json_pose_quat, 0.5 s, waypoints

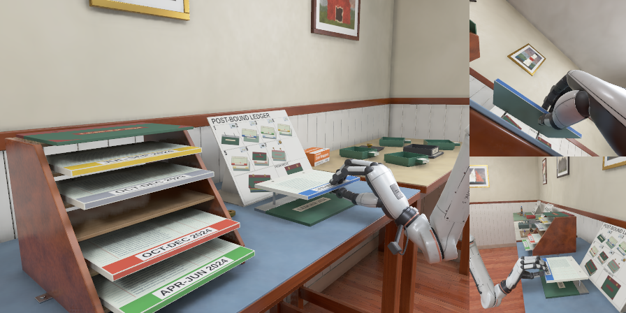R 821 -16 90, 100 6 -5, 5 4 100, 4, tips 18 39 180, 29 64 169, 7 64 162, -17 68 166, -39 81 155. Base. Camera 241 855 351, 74 -64 -18, -66 -75 -2
{"arm": {"position": [0.821, -0.016, 0.090], "rotation": [0.480, 0.486, 0.538, 0.493], "gripper": 0.004, "thumb": [0.018, 0.039, 0.180], "index": [0.029, 0.064, 0.169], "middle": [0.007, 0.064, 0.162], "ring": [-0.017, 0.068, 0.166], "little": [-0.039, 0.081, 0.155]}, "base": [0.000, 0.000, 0.000]}

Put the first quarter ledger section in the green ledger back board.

{"arm": {"position": [0.819, -0.020, 0.089], "rotation": [0.478, 0.485, 0.538, 0.498], "gripper": 0.000, "thumb": [0.020, 0.068, 0.173], "index": [0.029, 0.057, 0.165], "middle": [0.008, 0.054, 0.155]}}
